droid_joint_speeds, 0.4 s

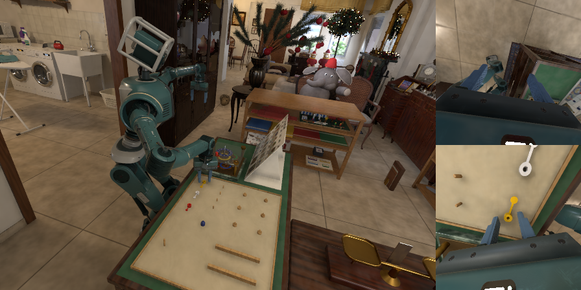R joints 65 68 -84 127 -108 81 142, 339 -261 29, 1 1 -100, -99 -14 -1, 38. L joints 142 88 -119 128 -74 107 110, 299 360 240, 0 0 -100, 92 -38 0, 86. Torso joints 366. Base. Camera 281 -1164 714, 10 88 -47, 99 -7 9

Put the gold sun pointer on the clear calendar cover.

[-0.03, -0.01, -0.02, -0.02, -0.04, -0.03, 0.00, 0.65, 0.00, 0.00, 0.00, 0.00, 0.00, 0.00, 0.00, 0.22, 0.000, 0.000, 0.000, 0.000]
